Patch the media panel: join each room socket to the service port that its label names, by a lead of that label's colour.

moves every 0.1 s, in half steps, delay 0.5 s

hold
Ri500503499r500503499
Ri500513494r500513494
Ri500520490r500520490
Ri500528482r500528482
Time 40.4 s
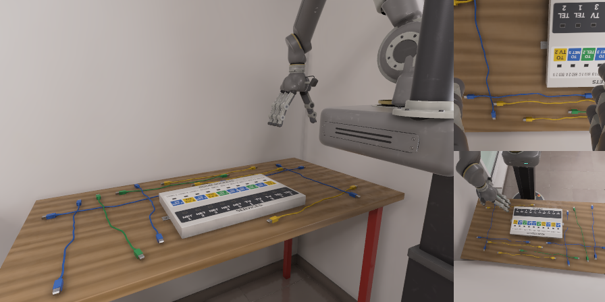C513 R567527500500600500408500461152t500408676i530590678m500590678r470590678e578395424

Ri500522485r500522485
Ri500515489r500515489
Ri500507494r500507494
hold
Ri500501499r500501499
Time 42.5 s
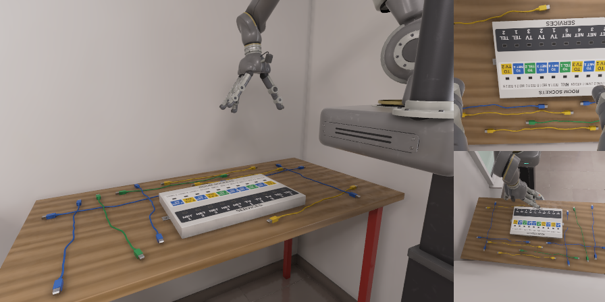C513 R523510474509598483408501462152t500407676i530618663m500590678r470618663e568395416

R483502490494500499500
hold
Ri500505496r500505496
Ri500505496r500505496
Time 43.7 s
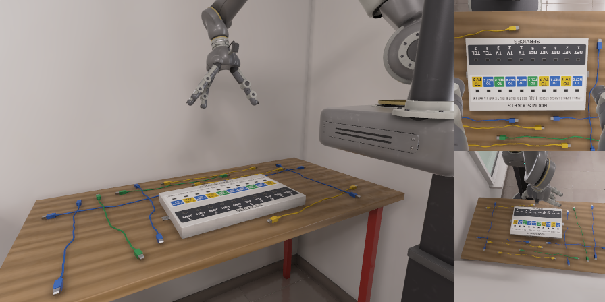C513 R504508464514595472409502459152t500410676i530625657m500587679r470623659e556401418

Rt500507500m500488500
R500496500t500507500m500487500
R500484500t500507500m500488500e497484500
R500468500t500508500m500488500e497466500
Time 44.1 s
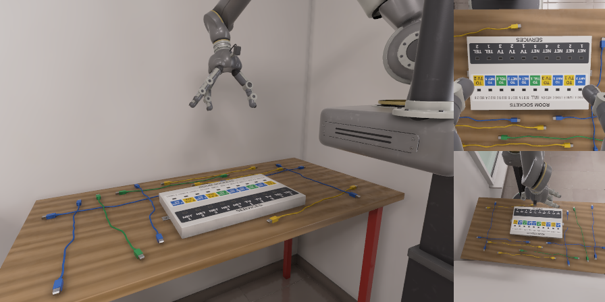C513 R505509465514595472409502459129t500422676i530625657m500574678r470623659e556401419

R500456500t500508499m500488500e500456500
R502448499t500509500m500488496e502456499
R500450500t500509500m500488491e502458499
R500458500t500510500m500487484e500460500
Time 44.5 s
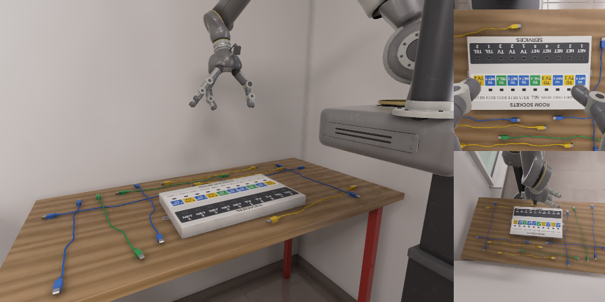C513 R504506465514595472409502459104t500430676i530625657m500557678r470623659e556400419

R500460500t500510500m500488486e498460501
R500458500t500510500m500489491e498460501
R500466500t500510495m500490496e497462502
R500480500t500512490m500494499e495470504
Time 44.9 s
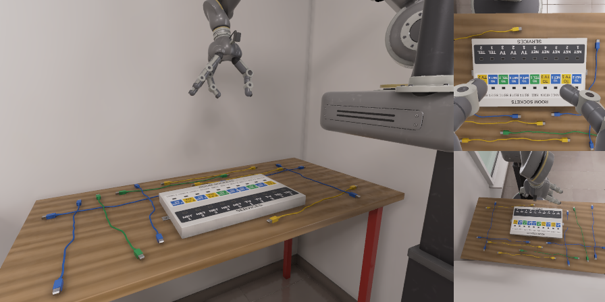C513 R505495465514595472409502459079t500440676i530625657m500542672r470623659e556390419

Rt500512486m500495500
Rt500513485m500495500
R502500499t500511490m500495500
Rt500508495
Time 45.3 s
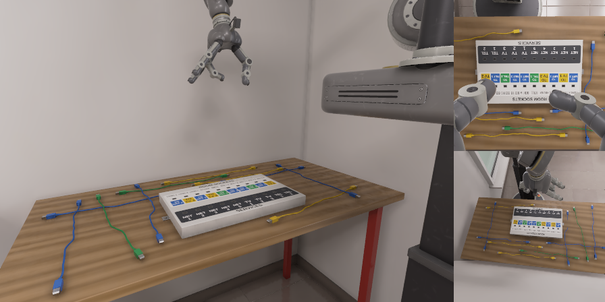C513 R504488465514595472409502459057t500450675i530625657m500529660r470623659e556381419

Rt500506499
Rt500505500 B499500500
B492500500
Rt500505499i500498502m500495498r500501499 B480500500
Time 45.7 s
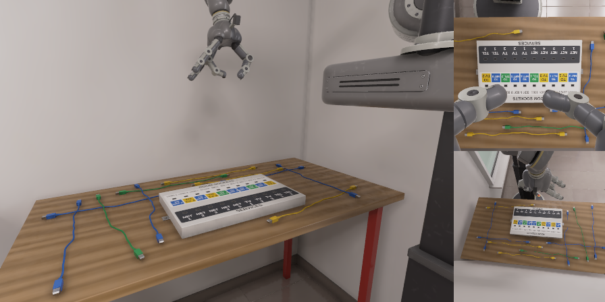C513 R504487465514595472409502459034t500466659i530625657m500523660r470623659e556379419

Rt500504500i500500499m500501500r500502498 B467500500
Rt500503499i500498501m500496498r500501499 B456500500
Rt500506498i500496504m500491496r500498502 B447500500
Rt500501501i500505496m500502501r500503497 B441500500
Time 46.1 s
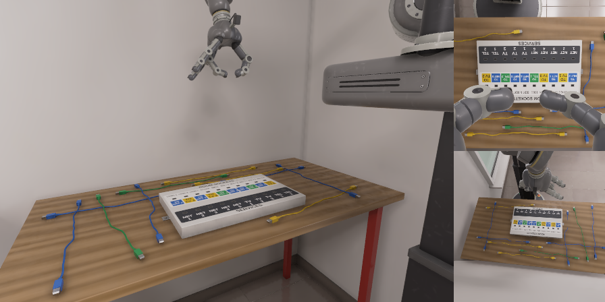C513 R505488464514595472409502459026t500472657i530625657m500521660r470623659e556379418

Rt500500501i500505496 B438500500
Ri500504496 B439500500
Rm500503501r500504496 B443500500
B450500499
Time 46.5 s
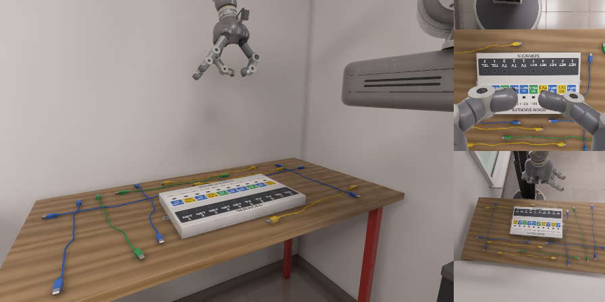C513 R513487444514595472409502459015t500477656i530619662m500515657r470621661e564380401

Rr500504496 B459500499
Rr500503497 B470500500
B483500500
B495500503
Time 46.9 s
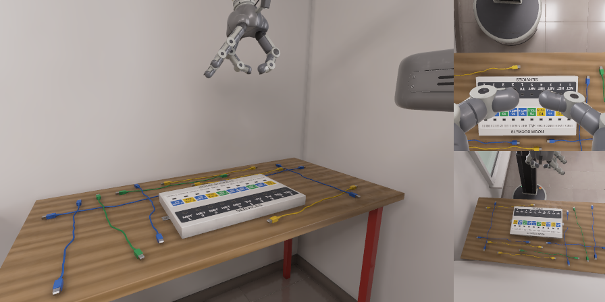C513 R524487420514595473409502459022t500476658i530624657m500521660r470622660e574379377

Rr500503497 B501500512
B501500526
B500500540
R500498493500498500500r500503497 B500500552
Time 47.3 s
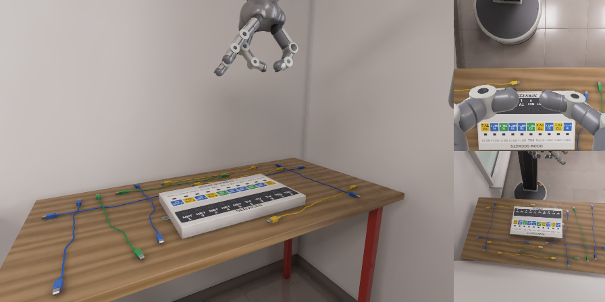C513 R528487409514595473409502459022t500476658i530625657m500521660r470621661e580379364

R498500497 B500500562
Rr500503497 B500500568
Rr500503497 B500500572
R500498497r500503497 B500500572
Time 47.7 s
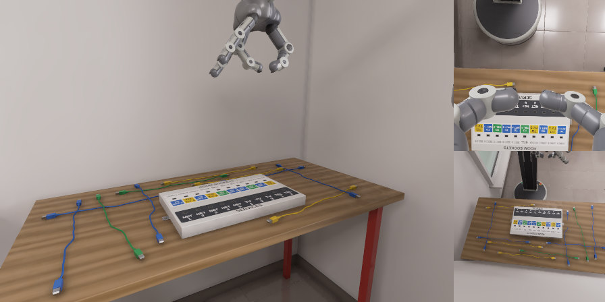C513 R520487401516595474413501451022t500476658i530625657m500521660r470620662e576379361

Rr500503497 B500500571
B500500567
Rr500505496 B500500559
B500500549
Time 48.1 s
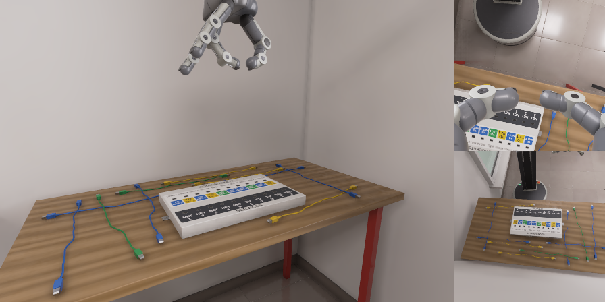C513 R505487376522595478425501433022t500476658i530625657m500521660r470617663e568380349

B500500537
R502500503r500505496 B500500523
R501500504r500505496
R501500504 B506500498
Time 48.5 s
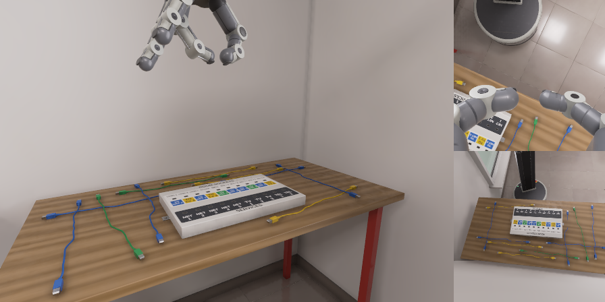C513 R496487353526595482438502421022t500476658i530625657m500521660r470616664e563380337

B517500490
B529500484
Rr500502498 B539499478
R496502505 B548499473
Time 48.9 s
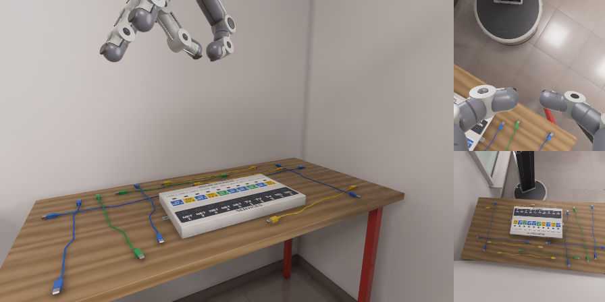C513 R494487344527595484445502417022t500476658i530625657m500521660r470623658e562380331

R501500504 B556499470
B561498467
Rr500503497 B564498464
R500500503500502500500 B564498466
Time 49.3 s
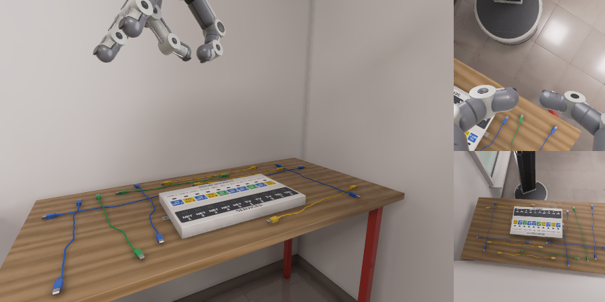C513 R484487359526595483440502420022t500476658i530625657m500521660r470623659e554379341

B562498467
R502498499500500500500 B559498468
B553498472
B544499477
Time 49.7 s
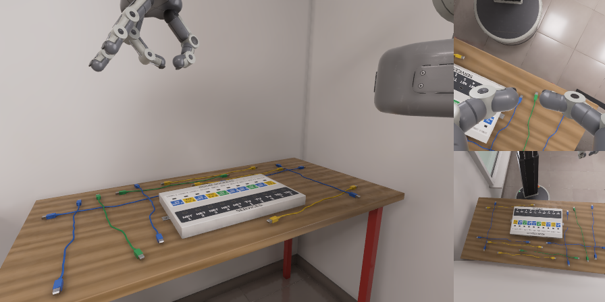C513 R470487387524595480433502426022t500476658i530625657m500521660r470623659e536380365

B534499483
R504496492 B524499488
B512500493
hold
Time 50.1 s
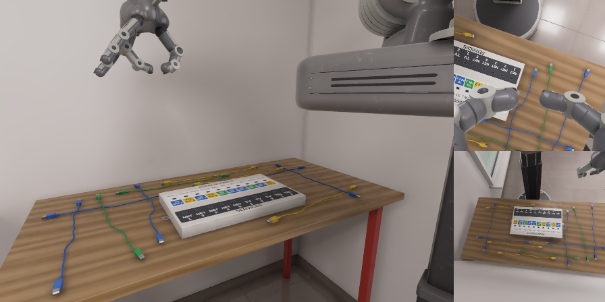C513 R457487418522595478426502433022t500476658i530625657m500521660r470622659e520380389

hold
hold
hold
hold
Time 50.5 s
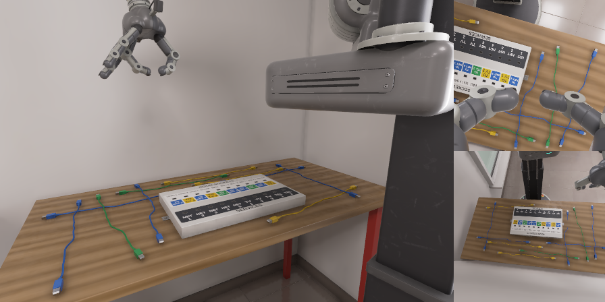C513 R452487431521595477423501436022t500476658i530625657m500521660r470622659e514379400

R500500500
hold
hold
R502502503
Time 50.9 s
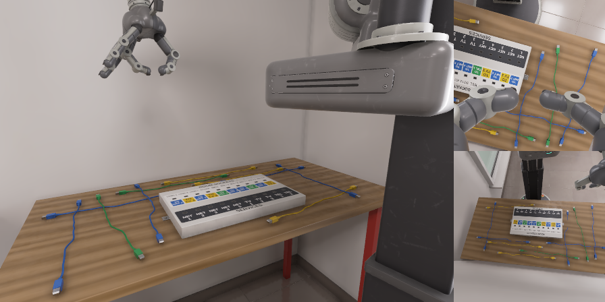C513 R452487431521595477423502436022t500476658i530625657m500521660r470622659e515379400

R511508512499504498500
R523514525500512497500
R542528551500528497500
R561540572502542499500
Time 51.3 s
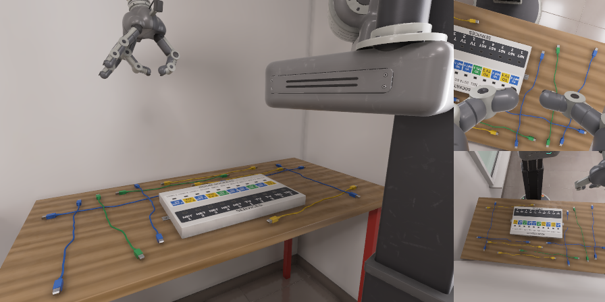C513 R453487431521595477423502436022t500476658i530625657m500521660r470622659e514380400

R573546585502550499500
R577546587504552499500
R576548586506552498500
R575548584508550497500e503510530
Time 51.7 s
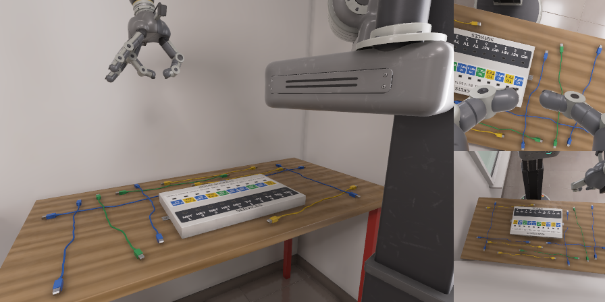C513 R457491436520595475417503445022t500476658i530625657m500521660r470622659e515380403

R576548586510548497500e500514530
R574546587512548496500e499514533
R575546584512546493500e497518537
R573548582512542493500e495522536
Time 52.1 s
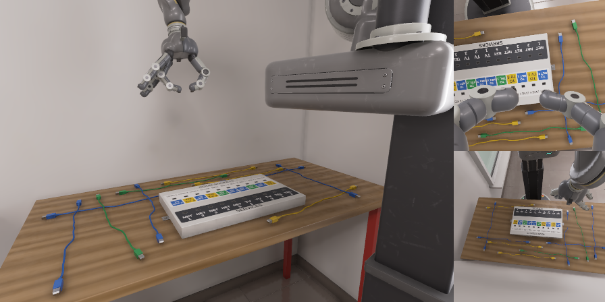C513 R474501455511595471402505481022t500476658i530625657m500521660r470622659e518381411

R573548585515540494500
R573546585518538491500
R572548584519536489500
R571548582519534489500
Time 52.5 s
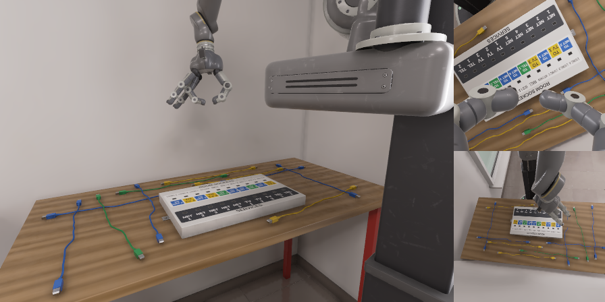C513 R490512474504597475402509518022t500476658i530625657m500521660r470622659e517385419

R569548583520532487500e479542535
R570550585522528486500e476548535
R571550582522526486500e477554537
R568550582522524486500e477558537
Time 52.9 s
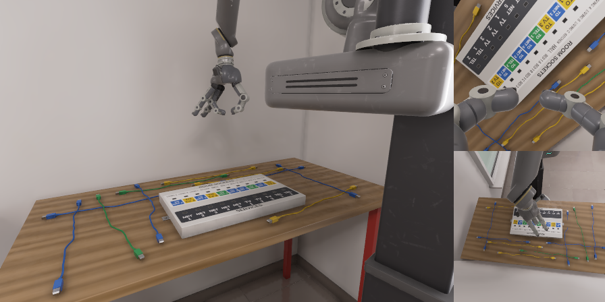C513 R506523493505599485413512547022t500476658i530625657m500521660r470622659e515392428

R566552583524520485500
R566554583524518485500
R568556582525516484500
R567560580525514484500
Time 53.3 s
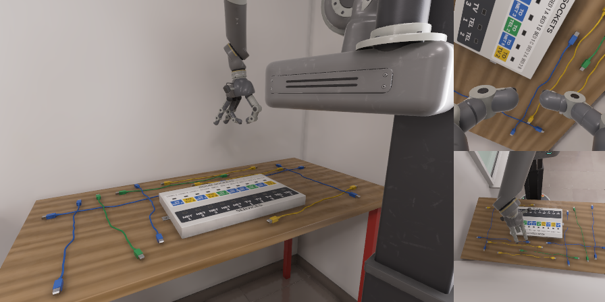C513 R524535514514599499429511570022t500476658i530625657m500521660r470622659e511402437

R564562580524512485500
R561564579524510485500
R562568576524508485500e491604532
R559576573525506487500e497612530
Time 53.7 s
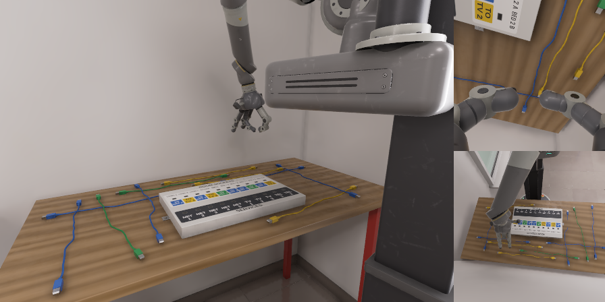C513 R538545530525596511440507580022t500476658i530625657m500521660r470622659e507418446

R553584568524502489500
R546592558521500492500
R534592542515498494500
R519586526510496497500
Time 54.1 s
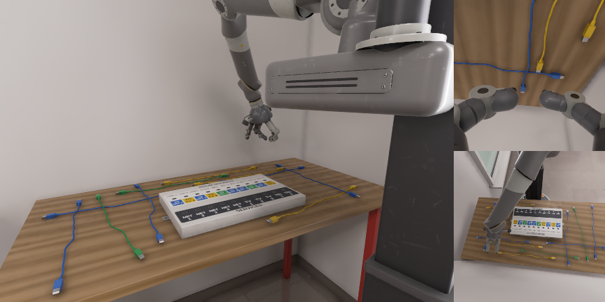C513 R553559547537590523449500586022t500476658i530625657m500521660r470622659e506439455

R507566512507496500500
R499542506
R496518501
hold
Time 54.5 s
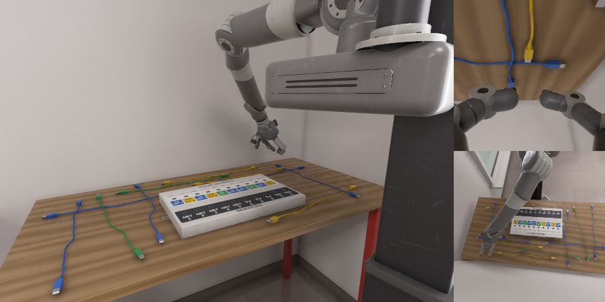C513 R564578560544583534451491586022t500476658i530625657m500521660r470622659e510463461

R497500500500498500500
hold
R500504500
R499512498
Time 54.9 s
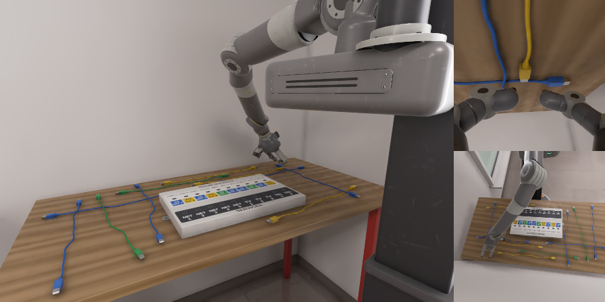C513 R565588562544582537449489586022t500476658i530625657m500521660r470622659e512472461

R499524498
R500528500500498500500
R500528500
R499526498
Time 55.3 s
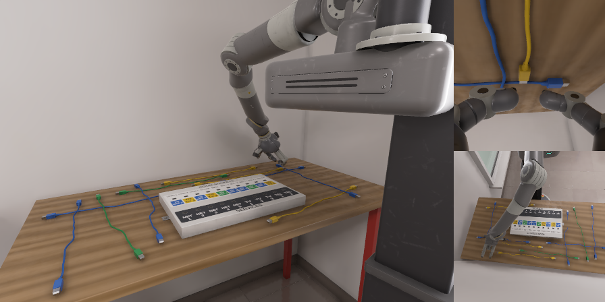C513 R565589562544582537449489585022t500476658i530625657m500521660r470622659e512472461

R500522500
R500518500
R502516499
R500510500
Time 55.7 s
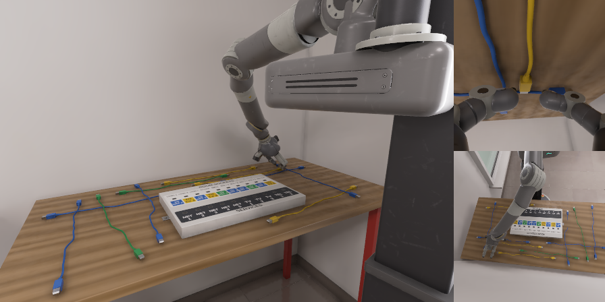C513 R565595562543582537448489585022t500476658i530625657m500521660r470622659e514477462

R500508500
hold
Rt500499502
hold
